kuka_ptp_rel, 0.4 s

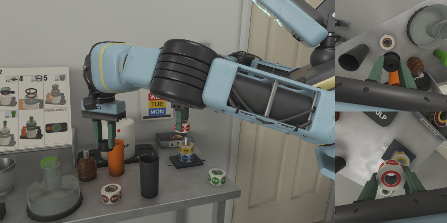R joints 135 15 -96 83 -77 89 -115, 540 -33 160, 0 1 -100, 5 -100 -1, 54. L joints 142 26 -115 60 113 -86 125, 655 252 173, 1 0 -100, 99 11 1, 31. Torso joints 342. Base. Camera 222 741 434, 42 -87 -26, -90 -44 1

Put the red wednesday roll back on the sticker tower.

R: PTP_REL {A1 -0.05, A2 4.29, A3 0.02, A4 4.92, A5 -0.49, A6 -0.17, A7 0.62}
R: GRIP(48.7)
L: PTP_REL {A1 0.05, A2 0.07, A3 0.00, A4 0.13, A5 -0.01, A6 0.02, A7 0.06}
L: GRIP(19.3)
